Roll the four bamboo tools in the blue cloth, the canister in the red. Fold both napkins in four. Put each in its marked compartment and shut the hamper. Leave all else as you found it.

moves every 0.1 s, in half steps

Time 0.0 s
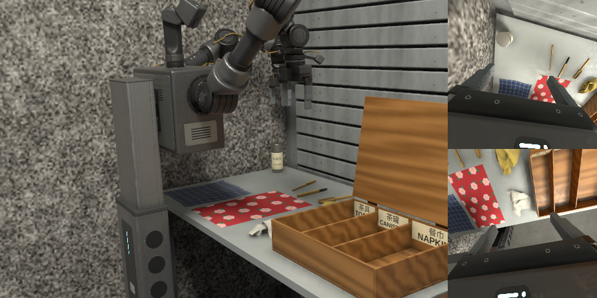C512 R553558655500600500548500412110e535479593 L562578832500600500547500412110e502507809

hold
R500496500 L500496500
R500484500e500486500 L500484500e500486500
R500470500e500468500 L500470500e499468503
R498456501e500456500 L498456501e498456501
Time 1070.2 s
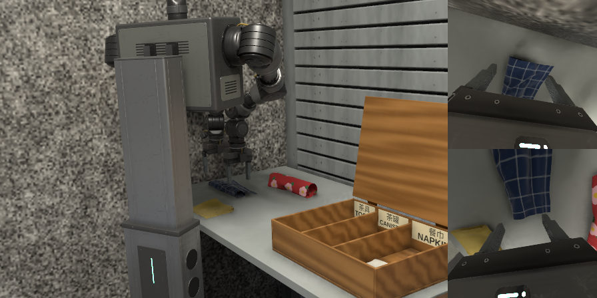C512 R508647762499600501588500548078e541545719 L486646811497600507588500548102e448532785

R497544503 L504548505
R498544501 L502548504
R500540500 L501544502
R498534501 L500536500499500498500
R500526500 L501528497
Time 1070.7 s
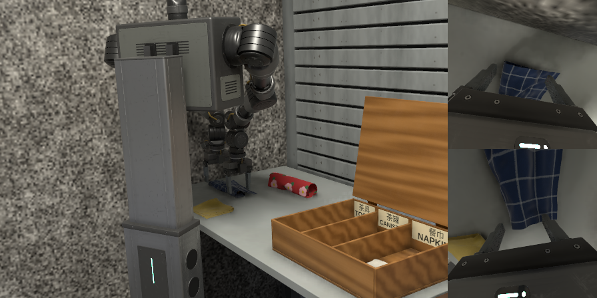C512 R508657762499600500588501548078e531552717 L486657812497600506588500548102e453544778

R500516500 L500520500
R500508500
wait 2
L500500500
hold
R500500500
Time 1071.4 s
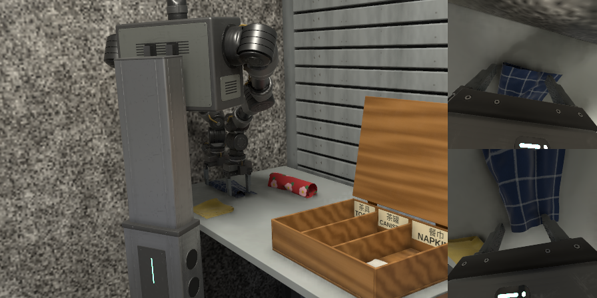C512 R508659762500600500588500548078e529554717 L486659812497600506588499548102e454547776

Re502512495
Re504520489
Re505522487
Re503520488
Re502520486
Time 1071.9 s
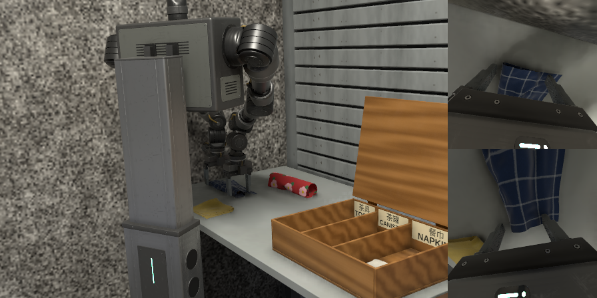C512 R508659762500600500588500548078e529558715 L486659812497600506588499548102e454546777

Re504522485
Re506522484
Re508524483
Re507524482
Re506526480
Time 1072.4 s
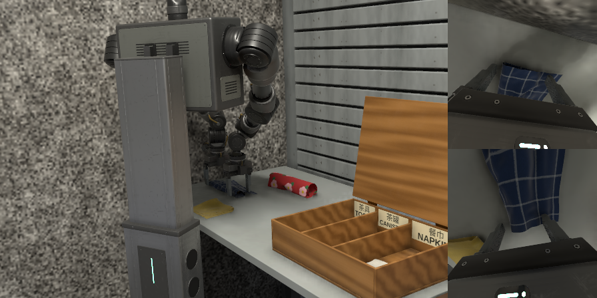C512 R508659762500600500588500548078e531563711 L486659812497600506588499548102e454546776

Re505528478
Re505532476
Re501532473
Re499532472
R500506500 L500504500
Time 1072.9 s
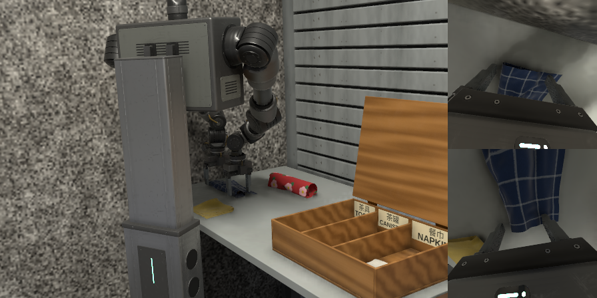C512 R508659762500600500588500548078e531571704 L486659812497600506588499548102e454546776

R501512502 L499510498
R502512504 L502512499
R501510506 L502510499
L502506499
hold
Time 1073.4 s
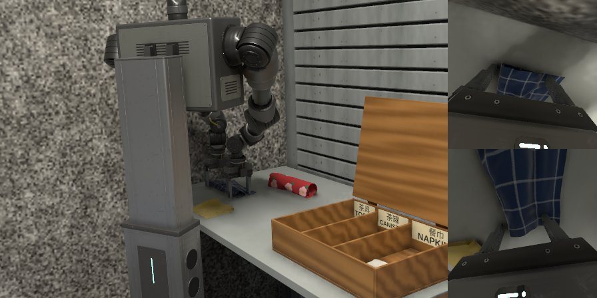C512 R508661763500600500588500548078e530571705 L487661812497600506588499548102e455549774

L499500498
hold
hold
hold
R500502500 L500502500
hold
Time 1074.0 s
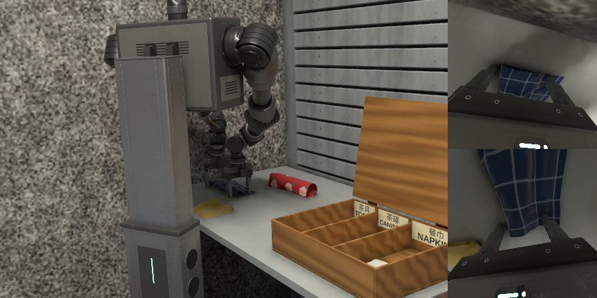C512 R508661763500600500588500548078e530571705 L487661812497600506588499548102e455549774

L500502500
L500502500
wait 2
R502500499500500500496 L500502500501500502496
L497502499
R500500500500500500496 L497502497498500501496
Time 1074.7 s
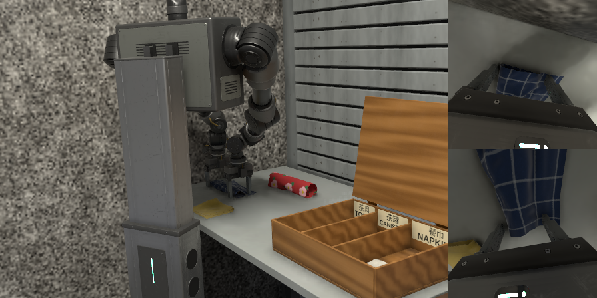C512 R508661763500600500588500548074e530571705 L487661812497600507588499548098e455550774

R500500500500500500496 L494502496498500501496
hold
R500500500500500500496 L494502496501500502496
hold
R500500500500500500496 L495502498498500501496
